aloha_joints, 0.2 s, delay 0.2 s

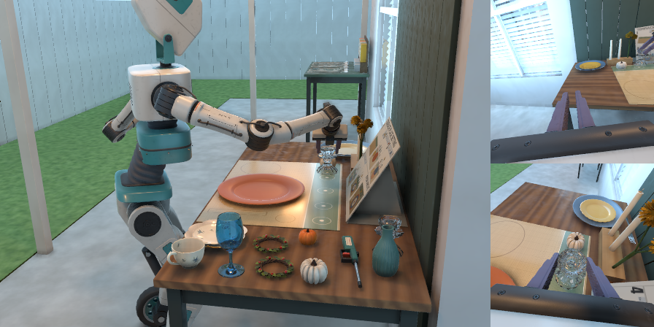R joints 65 26 -50 53 -88 69 -56, 677 -126 122, 27 67 -69, 92 -38 0, 61. L joints -42 18 66 122 -73 60 -57, 326 482 179, 94 -22 -27, -23 -97 0, 16. Torso joints 332. Base. Camera -148 -1844 679, 26 92 -31, 96 -28 -3
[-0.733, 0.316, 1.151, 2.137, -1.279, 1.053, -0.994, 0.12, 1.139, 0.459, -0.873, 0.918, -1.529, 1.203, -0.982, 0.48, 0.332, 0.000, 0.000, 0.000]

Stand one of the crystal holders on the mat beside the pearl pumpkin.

[-0.733, 0.315, 1.152, 2.136, -1.278, 1.054, -0.996, 0.12, 1.110, 0.452, -0.874, 0.898, -1.526, 1.177, -1.015, 0.40, 0.332, 0.000, 0.000, 0.000]
